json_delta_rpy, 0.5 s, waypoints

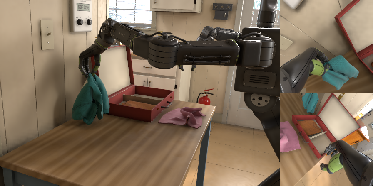R 369 -260 200, 0 0 -100, 91 42 0, 40, tips 15 20 124, 21 74 125, 4 74 125, -13 75 122, -27 77 109. L 670 241 219, 0 1 -100, -100 -2 0, 0, tips 15 -43 122, 21 -58 125, 4 -56 125, -13 -52 122, -27 -54 109. Base. Camera 61 1189 461, 36 -89 -27, -92 -39 4

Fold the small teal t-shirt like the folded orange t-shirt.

{"right": {"position": {"x": -0.7, "y": 0.3, "z": 0.8}, "rotation": {"roll": -0.1, "pitch": -0.1, "yaw": 0.3}, "thumb": {"thumb_x": 0.1, "thumb_y": 0.4, "thumb_z": 0.0}, "index": {"index_x": 0.0, "index_y": -0.7, "index_z": -0.1}, "middle": {"middle_x": 0.0, "middle_y": -0.7, "middle_z": 0.0}, "ring": {"ring_x": 0.0, "ring_y": -0.5, "ring_z": 0.0}, "little": {"little_x": 0.0, "little_y": -0.2, "little_z": -0.1}}, "left": {"position": {"x": 0.4, "y": 1.2, "z": -0.1}, "thumb": {"thumb_x": 2.0, "thumb_y": -11.5, "thumb_z": -4.7}, "index": {"index_x": -0.6, "index_y": 9.8, "index_z": -3.6}, "middle": {"middle_x": 0.4, "middle_y": 3.9, "middle_z": -2.0}, "ring": {"ring_x": 0.0, "ring_y": -0.4, "ring_z": 0.0}, "little": {"little_x": 0.0, "little_y": -0.9, "little_z": 0.0}}}
